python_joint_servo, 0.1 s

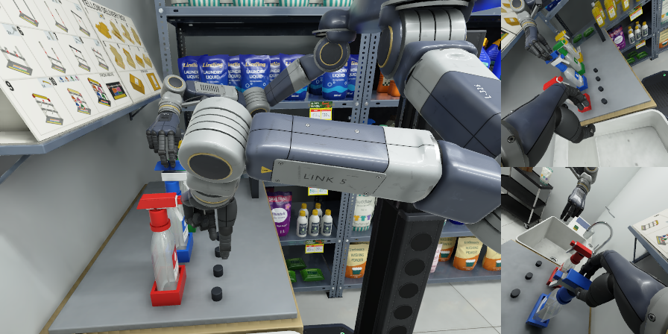R joints 22 60 -56 60 91 -76 -64, 563 -21 314, 0 23 -97, 5 97 23, 21, tips 16 28 124, 24 64 125, 6 64 125, -10 43 56, -22 42 51. L joints 79 63 -84 92 97 -82 -67, 416 294 282, 0 0 -100, -24 97 0, 38, tips 15 -20 124, 23 -73 125, 6 -73 125, -10 -41 66, -21 -39 60. Torso joints 826. Base. Camera 384 679 563, -5 -93 -36, -100 5 -1
right.servo_j([0.376, 1.044, -0.971, 1.047, 1.594, -1.329, -1.114])
right.gripper.move(0.021)
right.move_thumb(0.016, 0.028, 0.124)
right.move_index(0.024, 0.064, 0.125)
right.move_middle(0.006, 0.064, 0.125)
right.move_ring(-0.010, 0.043, 0.056)
right.move_little(-0.022, 0.042, 0.051)
left.servo_j([1.381, 1.094, -1.458, 1.605, 1.686, -1.423, -1.165])
left.gripper.move(0.038)
left.move_thumb(0.015, -0.020, 0.124)
left.move_index(0.023, -0.073, 0.125)
left.move_middle(0.006, -0.073, 0.125)
left.move_ring(-0.010, -0.041, 0.066)
left.move_little(-0.021, -0.039, 0.060)
torso.move(0.826)
base.move(0.000, 0.000, 0.000)

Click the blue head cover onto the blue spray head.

right.servo_j([0.371, 1.036, -0.971, 1.041, 1.591, -1.324, -1.130])
right.gripper.move(0.007)
right.move_thumb(0.016, 0.038, 0.121)
right.move_index(0.023, 0.058, 0.124)
right.move_middle(0.006, 0.060, 0.123)
right.move_ring(-0.010, 0.042, 0.056)
left.servo_j([1.382, 1.094, -1.459, 1.606, 1.686, -1.423, -1.165])
left.move_thumb(0.016, -0.021, 0.124)
left.move_ring(-0.010, -0.041, 0.067)
